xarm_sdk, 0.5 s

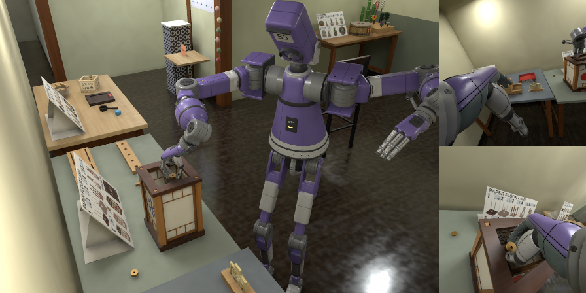R 536 -284 313, 6 0 -100, 23 -97 1, 19, tips 14 28 125, 24 62 126, 7 61 124, -10 43 55. L 288 401 490, 17 -38 -91, -95 20 -26, 96, tips 15 12 123, 21 -106 124, 4 -106 125, -13 -107 122. Base. Camera 1410 438 1095, -74 -44 -51, -50 87 -2
right.set_servo_cartesian([535.6, -284.4, 312.7, 179.2, -3.2, 13.6])
right.set_gripper_position(167)
right.move_thumb(14.0, 27.6, 124.6)
right.move_index(24.0, 61.6, 125.8)
right.move_middle(6.5, 61.3, 124.4)
right.move_ring(-10.0, 43.2, 55.4)
left.set_servo_cartesian([287.6, 400.9, 489.5, -164.2, -19.2, -107.1])
left.set_gripper_position(850)
left.move_thumb(15.1, 12.1, 123.1)
left.move_index(21.1, -105.7, 124.2)
left.move_middle(4.0, -106.2, 125.3)
left.move_ring(-12.5, -106.9, 121.5)
base.move(0.0, 0.0, 0.0)

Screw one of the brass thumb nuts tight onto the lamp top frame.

right.set_servo_cartesian([535.0, -283.9, 312.3, 178.8, -2.2, -20.7])
right.set_gripper_position(31)
right.move_thumb(19.7, 45.8, 119.6)
right.move_index(22.4, 51.6, 122.8)
right.move_middle(6.4, 57.3, 122.9)
right.move_ring(-10.0, 42.7, 55.8)
left.set_servo_cartesian([287.8, 400.6, 489.8, -164.1, -19.2, -107.1])
base.move(0.0, -0.1, 0.0)
